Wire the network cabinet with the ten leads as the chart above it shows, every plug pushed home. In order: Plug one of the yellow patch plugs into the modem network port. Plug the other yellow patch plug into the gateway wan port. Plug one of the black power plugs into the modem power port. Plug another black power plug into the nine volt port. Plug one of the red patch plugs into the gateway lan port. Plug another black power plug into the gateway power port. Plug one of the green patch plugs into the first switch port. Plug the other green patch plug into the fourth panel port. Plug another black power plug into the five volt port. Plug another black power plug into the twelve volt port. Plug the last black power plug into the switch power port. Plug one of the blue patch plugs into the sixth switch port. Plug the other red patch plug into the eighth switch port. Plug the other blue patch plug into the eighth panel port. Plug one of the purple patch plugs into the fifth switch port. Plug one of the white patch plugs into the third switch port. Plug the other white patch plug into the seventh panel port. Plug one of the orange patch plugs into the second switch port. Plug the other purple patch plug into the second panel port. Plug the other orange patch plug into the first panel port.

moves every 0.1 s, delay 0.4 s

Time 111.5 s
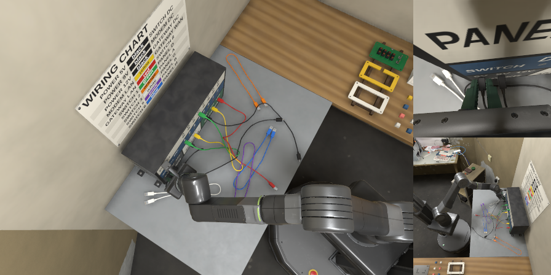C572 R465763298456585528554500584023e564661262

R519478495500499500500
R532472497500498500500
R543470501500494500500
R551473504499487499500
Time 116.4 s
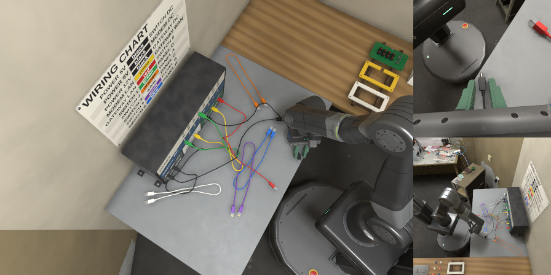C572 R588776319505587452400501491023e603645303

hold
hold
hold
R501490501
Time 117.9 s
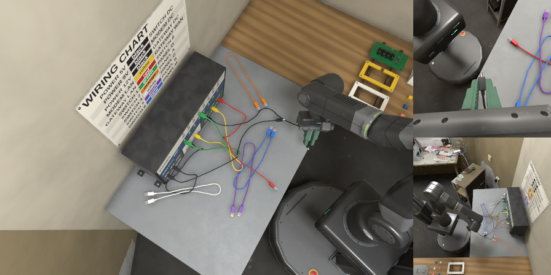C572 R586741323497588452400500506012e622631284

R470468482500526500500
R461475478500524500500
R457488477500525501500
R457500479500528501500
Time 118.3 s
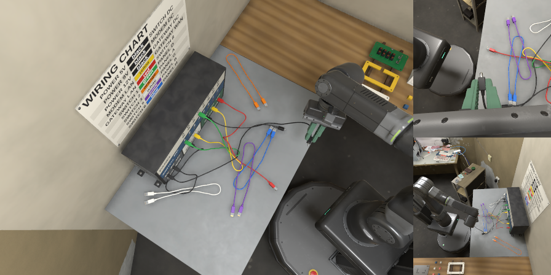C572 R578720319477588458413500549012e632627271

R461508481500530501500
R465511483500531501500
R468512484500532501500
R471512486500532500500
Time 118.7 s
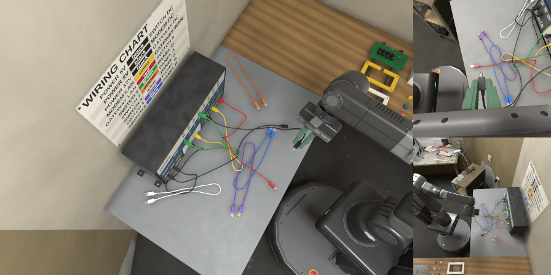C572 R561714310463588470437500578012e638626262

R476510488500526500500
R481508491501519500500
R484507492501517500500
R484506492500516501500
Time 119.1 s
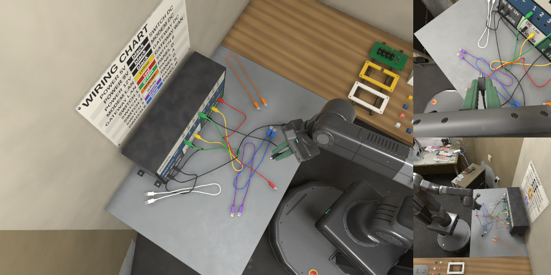C572 R548718304454588487473501596012e640626259

R483507491500515501500
R481507491500515500500
R480507491500515500500
R478508491500514501500
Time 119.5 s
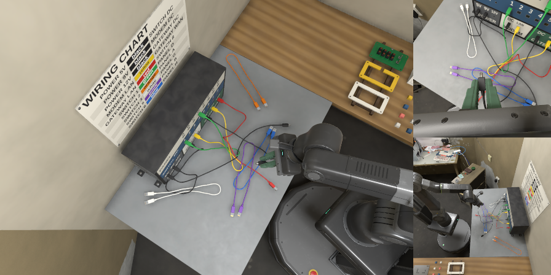C572 R539721300452588502503500600012e638626259

R467513491500512501500
R455518493500511501500
R448521502500509501500
R449523512500508501500
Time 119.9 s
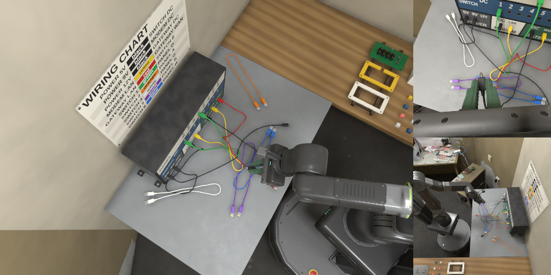C572 R531725296453588512525500597012e631627259

R453528517500508501500
R457534518501508501500
R461539517501508501500
R465540516501507501500
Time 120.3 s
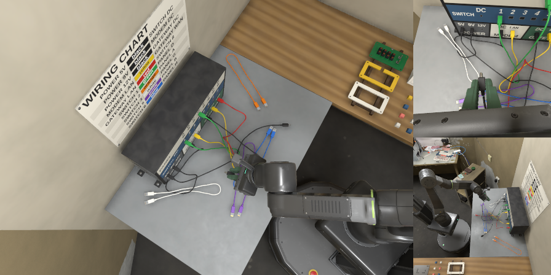C572 R511733296455587519539500592012e608632261

R471535514
R477529512500502501500
R481523511
R483518511500501501500
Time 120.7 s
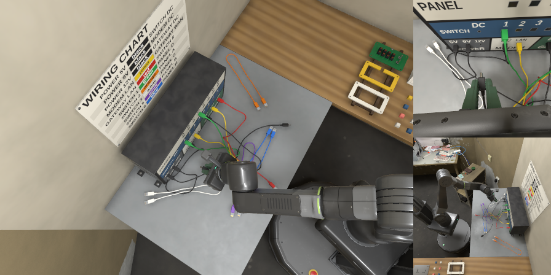C572 R491750303458587526551499586012e585643264

R485511510
R488505509
R494501505
R499500502
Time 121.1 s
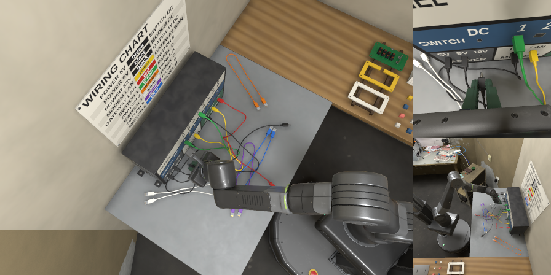C572 R482761308458587527553499585012e573652268

hold
hold
R498498502
R496498504499500499500
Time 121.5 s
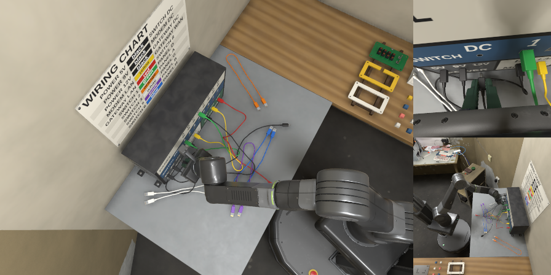C572 R478763311458587527553500585012e570655269

R495498505
R495499504
R496499503
R495499503
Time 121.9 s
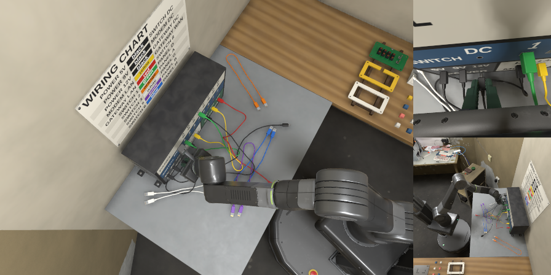C572 R477763312458587526553500585012e569656269

R494499504
R493499505
R492499505
R491499506
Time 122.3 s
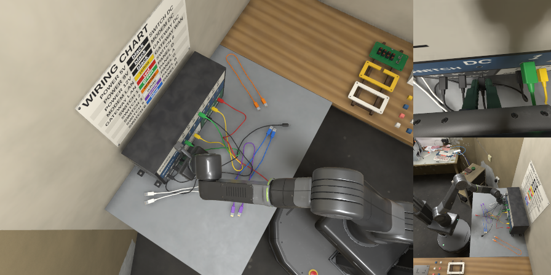C572 R475763313459588526553500585012e568657270

hold
hold
R498499502
R501499499
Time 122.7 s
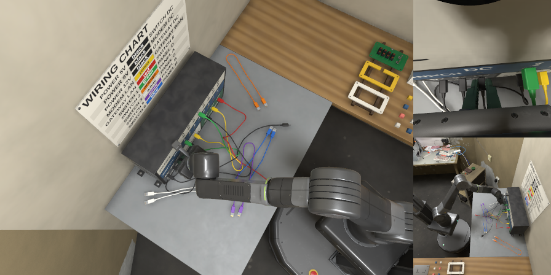C572 R474763313460588525553500585012e567659271

R502499499
hold
hold
R502498500
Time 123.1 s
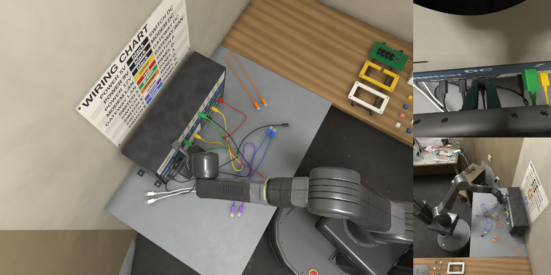C572 R474763313459587526553500585012e567658270

hold
R503497500
hold
hold
R503497499500500500511
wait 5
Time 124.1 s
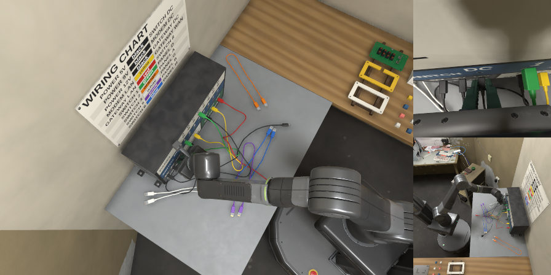C572 R474763313458587526553500585012e568658270

R503496499
R508488497
R518479496500501500500
R530473496
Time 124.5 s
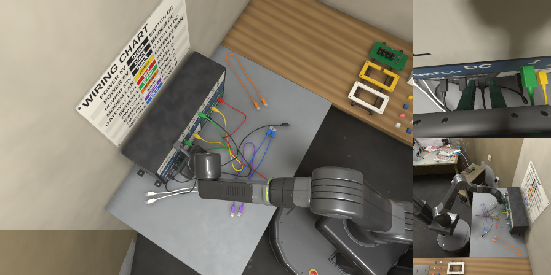C572 R475763313458587526553500585023e568657270

R541473498500506500500
R548476502499515500500
R550481503499521499500
R549483504500525499500
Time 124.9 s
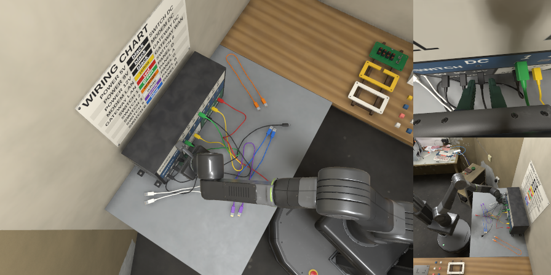C572 R480757312459587526553500585023e576650269

R546483504500528499500
R544484504499529499500
R542485503499530499500
R540485503499531500500
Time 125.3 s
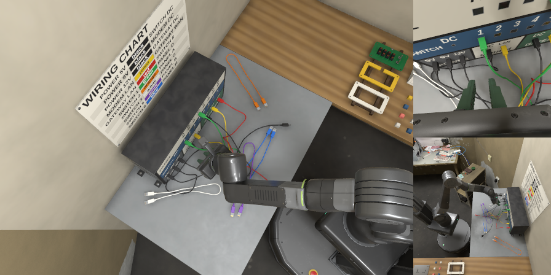C572 R500747312466588534571500570023e590640266

R539485503499531500500
R538487504499532499500
R538488505499532499500
R537490506499532500500
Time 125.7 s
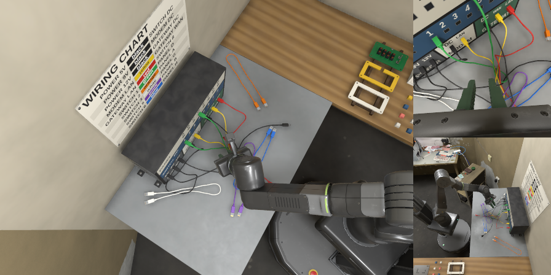C572 R518741313484588544594500534023e599636263

R538492508499532500500
R537496511499532500500
R536500514499532500500
R535504517499532500500
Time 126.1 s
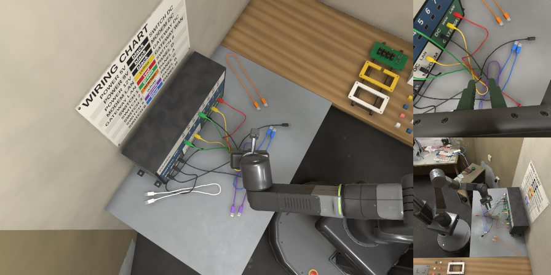C572 R534735315505589545599501488023e604633263

R533509520499531500500
R531513523499531500500
R528517525499530500500
R525520527500529501500
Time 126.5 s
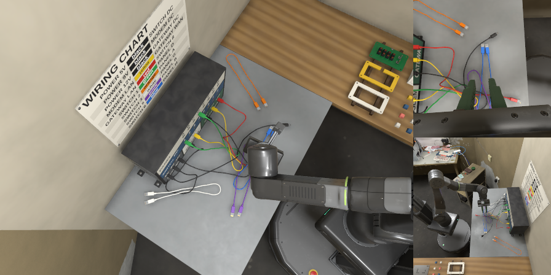C572 R549734320524590537583501444023e606633267

R523524529500529501500
R522527532500528501500
R522529533500524501500
R522529532500520501500
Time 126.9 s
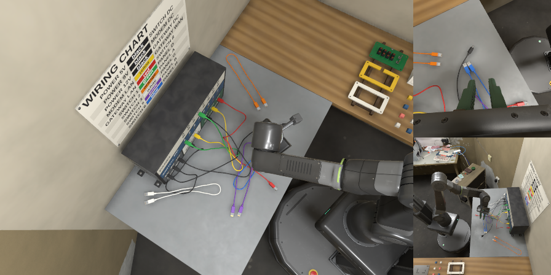C572 R562741330537590521550500413023e602636276

R520529529500515500500
R516530523
R510528514501502500500
R505523506
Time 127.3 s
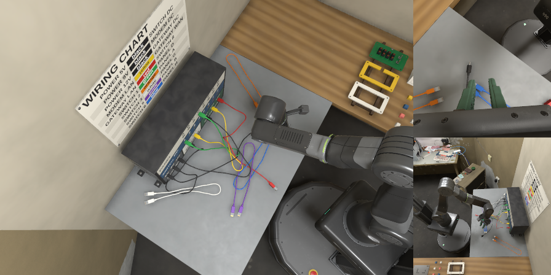C572 R571753344541591505513500401023e596643290

R502515502
hold
R501501500
hold
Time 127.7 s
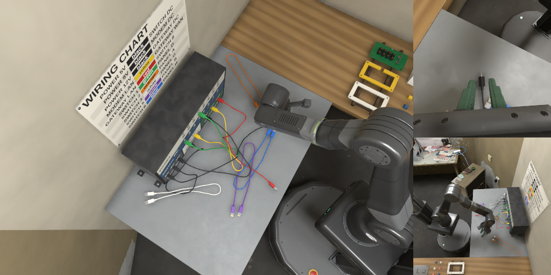C572 R577765352542591501502500400023e592649299

hold
hold
R500499499
R499500499
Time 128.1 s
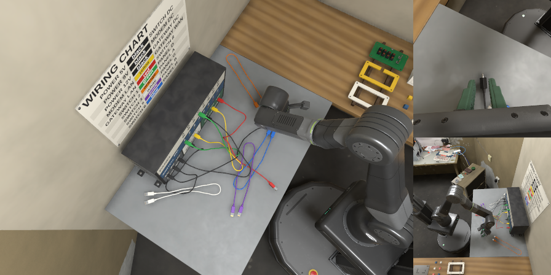C572 R578768353542591501502500400023e591649300

hold
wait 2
R501502499500500497503
R501505499500501494500
R500509499500501493500
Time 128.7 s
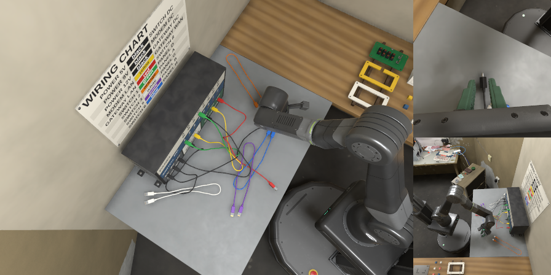C572 R577769352542591501502500400023e591650300

R501510499500501493500
R501511499
R500511499
R501507499
hold
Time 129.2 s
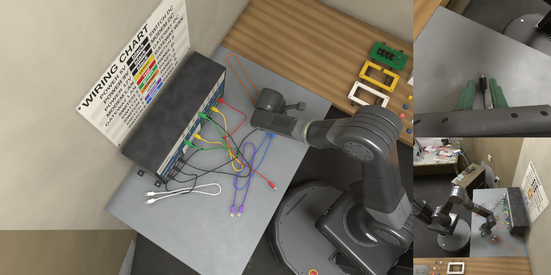C572 R577772352550586501501500400026e586654302

R501499500500500500500
R500499500500500500484
hold
hold
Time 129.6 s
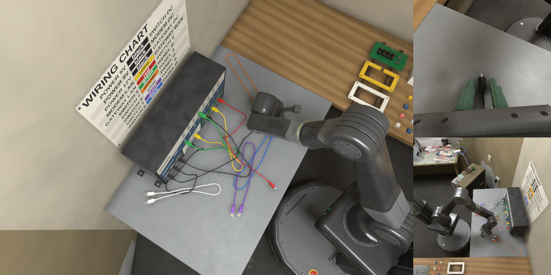C572 R577775352551586500501500400026e584656303

hold
hold
hold
hold
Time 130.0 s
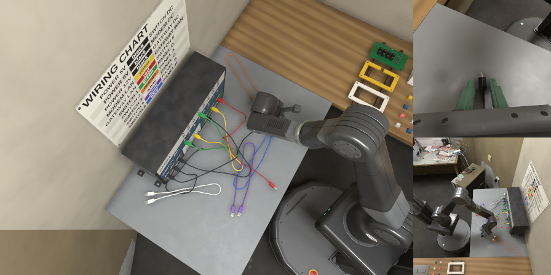C572 R577775352551586500501500400012e584656303

hold
R501500500
R501502500
R501503499
R500503499
R500504499
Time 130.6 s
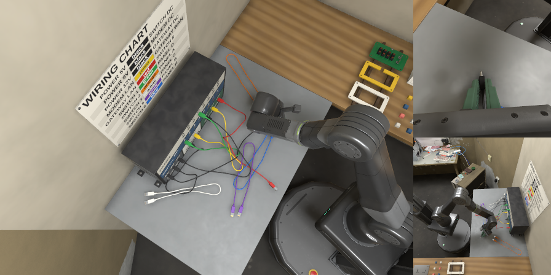C572 R577775352551586500501500400010e584656303

hold
hold
hold
R501500499500500500495
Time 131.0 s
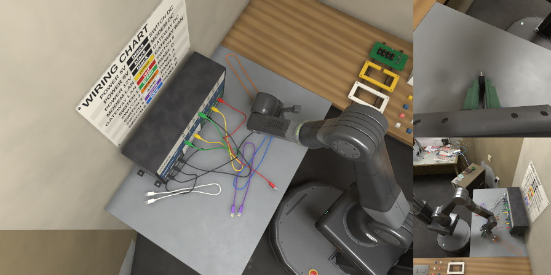C572 R577777352551586501501500400010e584657304

R501499499500500500495
R501500500500500500495
R501500500
hold
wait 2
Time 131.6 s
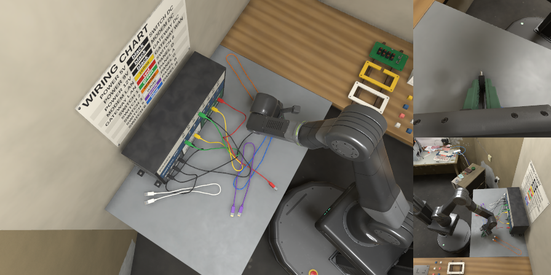C572 R577777352552586500501500400010e584657304

hold
R498492498500498500500
R495483496500495500500
R491472493500491500500
R488465491500486500500
R484459488500481500500
R480457484500478500500
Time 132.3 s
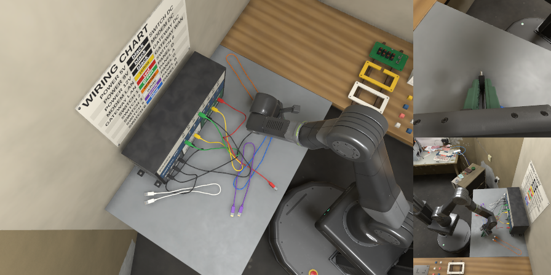C572 R576773352551586502504500400009e584655302

R476458479500479500500
R473461475500481500500
R474468474500478500500
R476476474499474500500
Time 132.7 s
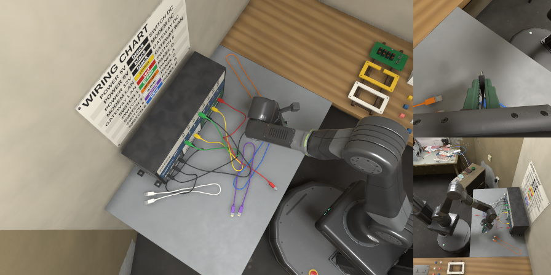C572 R569757347549586516530500405009e590646290

R479482476499471500500
R480486478500470500500
R482488480500469500500
R483488480500469500500
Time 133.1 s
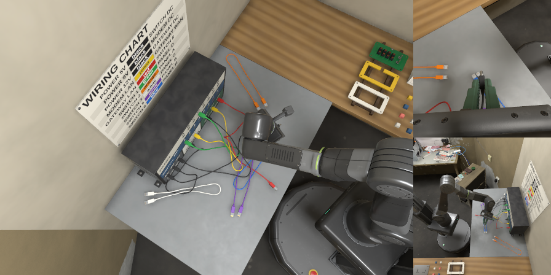C572 R557743336541586531560500420009e595639277

R483488481500469501500
R482489481500469501500
R479490480499470500500
R476490479499470500500
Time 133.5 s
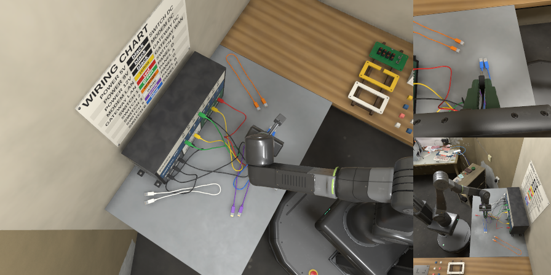C572 R549737327524586546590499456009e602635268

R468492478500472500500
R461494478500475501500
R455499480500476501500
R454503484500475501500
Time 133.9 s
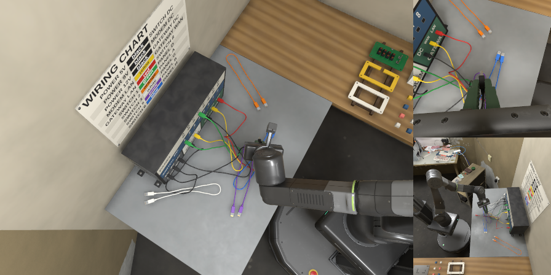C572 R539733318501586551600499500009e610631263

R456508490501474501500
R458510494501472501500
R459511496501471501500
R459511496501472502500
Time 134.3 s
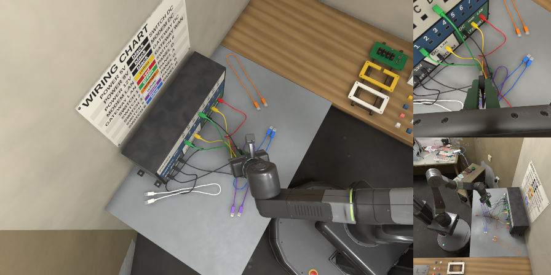C572 R521733310482586548593499537009e605633261

R459512496500475502500
R461512497500479502500
R466512499500487501500
R471512501500493501500
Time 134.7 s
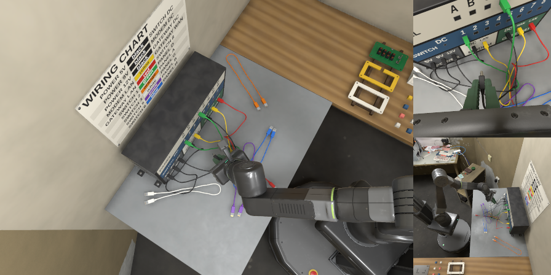C572 R500738307460584536567499574009e597637263

R476513504
R481513508
R485510509
R489505508
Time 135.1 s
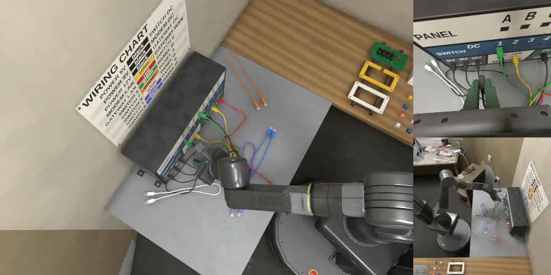C572 R487743307454584529553500585009e586643265

R494501505
hold
hold
hold
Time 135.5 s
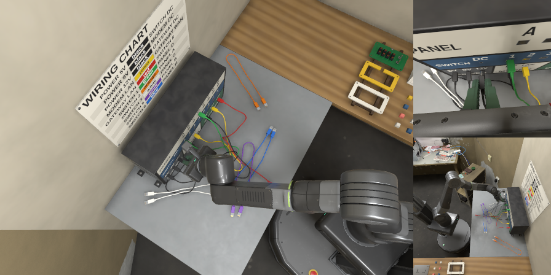C572 R479748310453584529552500585009e579648267

hold
hold
hold
hold
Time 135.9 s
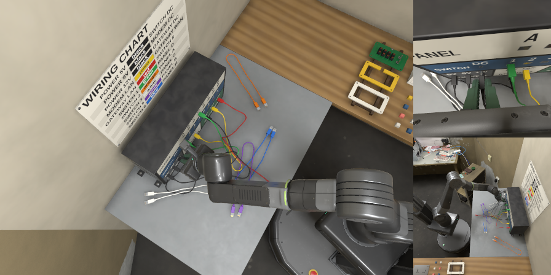C572 R478748311453584529553500585009e578648267

hold
hold
R499499502500501499500
R496499503
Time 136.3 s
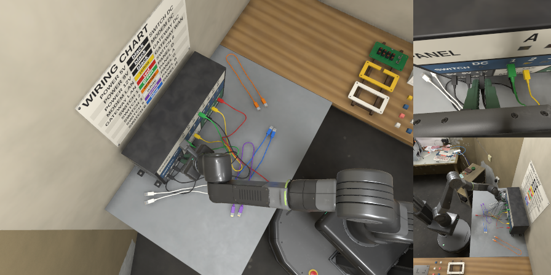C572 R478748311453584529553500585009e578648267

R495499504
R495498504499501500500
R496498504
R495499505
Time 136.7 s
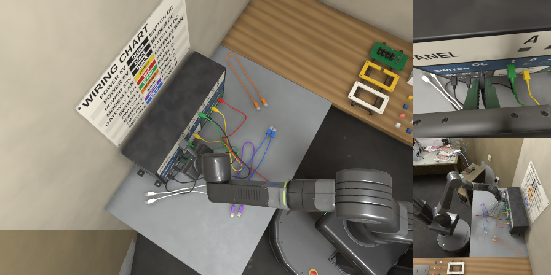C572 R477748312454584529553499585009e577649268

R494499505501500501500
R492499506
R491499506
R491499506
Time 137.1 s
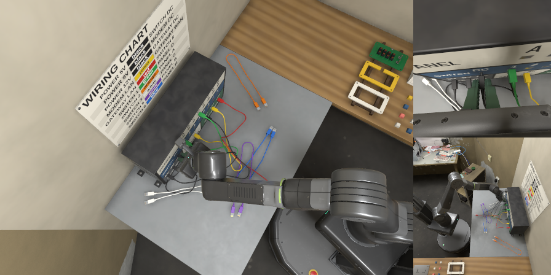C572 R476748312455585528554500584009e576650268

hold
R494499505
R497499503
R501499501
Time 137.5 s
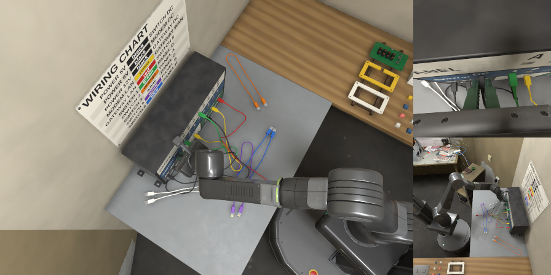C572 R475748313456585528554500584009e574652269

R502499500
hold
hold
hold
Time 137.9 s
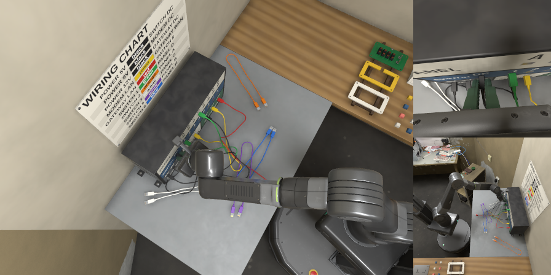C572 R475748313455585529553500585009e575651269

hold
hold
hold
hold
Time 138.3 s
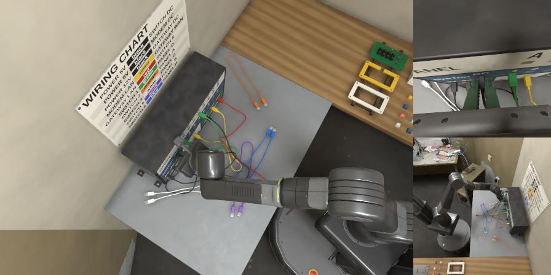C572 R475748313455584529553500585009e575651269

hold
hold
hold
hold
